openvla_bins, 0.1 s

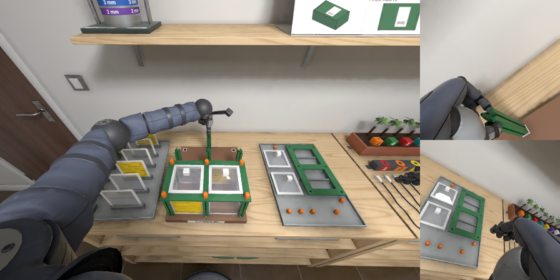R 467 138 350, 0 72 70, 31 -66 68, 96, tips 15 -12 123, 21 106 124, 4 106 125, -13 107 122, -28 104 102. L -6 -51 793, 0 71 70, -4 70 -71, 7, tips 16 -31 124, 16 -60 125, 7 -45 63, -11 -43 56, -22 -42 51. Base. Head 18 44. Camera 692, 0 -72 -70

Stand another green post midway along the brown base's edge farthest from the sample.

128 128 128 128 128 128 255 128 128 128 128 128 128 128 128 128 128 128 128 128 128 128 127 130 130 128 128 128 0 128 128 128 128 128 128 128 128 128 128 128 128 128 128 128 128 128 128 128 128
